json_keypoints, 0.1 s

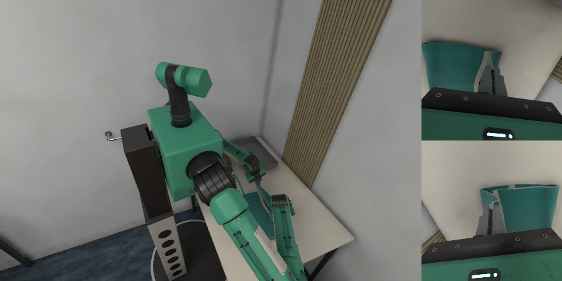R 441 -275 106, 31 -2 -95, -95 7 -31, 5. L 469 -9 109, 31 -2 -95, 95 -6 31, 4. Base. Camera -105 -644 1080, 31 72 -62, 91 -41 -2
{"right": {"points": [404.2, -272.1, 220.0, 453.2, -275.8, 109.8, 429.4, -274.0, 102.0]}, "left": {"points": [432.2, -6.1, 223.0, 480.5, -9.6, 112.5, 457.8, -8.3, 105.2]}, "base": [0.0, 0.0, 0.000]}

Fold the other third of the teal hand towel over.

{"right": {"points": [374.1, -269.2, 201.1, 430.5, -273.9, 94.4, 405.8, -272.3, 84.6]}, "left": {"points": [401.6, -3.4, 204.0, 455.2, -7.2, 96.1, 435.7, -6.1, 88.5]}, "base": [0.1, 0.1, 0.000]}
